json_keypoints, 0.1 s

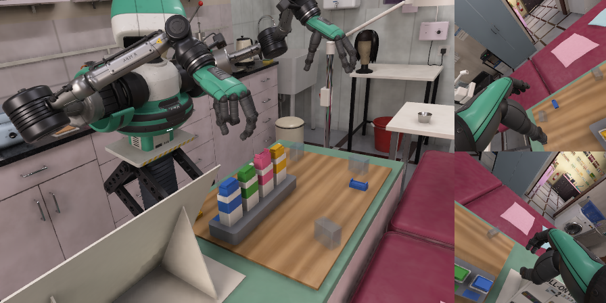R 546 -220 309, 3 -1 -100, 100 -1 3, 38, tips 15 20 125, 24 73 125, 6 73 126, -10 41 66, -21 39 59. L 585 164 365, 0 0 -100, -100 0 0, 96, tips 15 12 123, 21 -106 124, 4 -106 125, -13 -107 122, -28 -104 102. Base. Camera 938 -729 546, -58 71 -40, 79 60 -9
{"right": {"points": [542.8, -219.2, 428.5, 517.2, -219.7, 307.8, 575.1, -220.3, 309.4], "thumb": [15.1, 20.3, 124.7], "index": [23.5, 73.3, 124.9], "middle": [6.0, 73.3, 125.7], "ring": [-9.9, 40.6, 66.2], "little": [-21.0, 39.3, 59.3]}, "left": {"points": [584.8, 164.5, 484.7, 527.3, 164.2, 364.4, 643.3, 164.1, 364.9], "thumb": [15.1, 12.0, 123.1], "index": [21.1, -105.7, 124.2], "middle": [4.0, -106.3, 125.3], "ring": [-12.5, -106.9, 121.6], "little": [-28.1, -104.4, 102.2]}, "base": [0.0, 0.0, 0.000]}

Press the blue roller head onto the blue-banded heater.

{"right": {"points": [541.3, -215.3, 429.9, 516.0, -216.3, 309.1, 573.6, -216.8, 310.7], "thumb": [15.1, 20.5, 124.7], "middle": [6.0, 73.2, 125.7], "ring": [-9.9, 40.8, 65.9], "little": [-20.9, 38.5, 59.8]}, "left": {"points": [583.4, 168.5, 484.8, 526.1, 167.7, 364.5, 642.1, 167.7, 365.1]}, "base": [7.5, -24.8, 0.000]}
